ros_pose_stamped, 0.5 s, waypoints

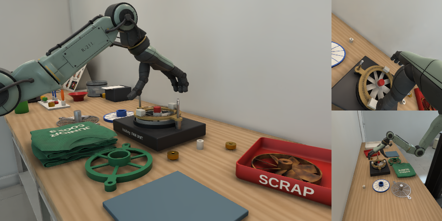R 648 -169 127, 1 0 -100, 98 -19 1, 115, tips 19 -38 130, 28 150 131, 6 151 132, -16 151 127. Base. Camera 81 -676 269, 75 62 -24, 63 -77 -2
pose: {position: {x: 0.6479, y: -0.1693, z: 0.1275}, orientation: {x: 0.772, y: 0.636, z: 0.003, w: 0.003}}
gripper: {position: 0.1152}
thumb: {thumb_x: 0.0192, thumb_y: -0.0383, thumb_z: 0.1299}
index: {index_x: 0.0278, index_y: 0.1503, index_z: 0.1307}
middle: {middle_x: 0.0057, middle_y: 0.1513, middle_z: 0.1316}
ring: {ring_x: -0.0161, ring_y: 0.1511, ring_z: 0.1272}
base: {forward: 0.0000, left: 0.0000, turn_left: 0.000}

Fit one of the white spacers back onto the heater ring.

pose: {position: {x: 0.6479, y: -0.1693, z: 0.1273}, orientation: {x: 0.772, y: 0.636, z: 0.003, w: 0.003}}
gripper: {position: 0.0871}
thumb: {thumb_x: 0.0208, thumb_y: -0.0144, thumb_z: 0.1473}
index: {index_x: 0.0196, index_y: 0.1254, index_z: 0.1481}
middle: {middle_x: 0.0072, middle_y: 0.0544, middle_z: 0.0974}
ring: {ring_x: -0.0141, ring_y: 0.0511, ring_z: 0.0905}
base: {forward: 0.0001, left: 0.0000, turn_left: 0.000}
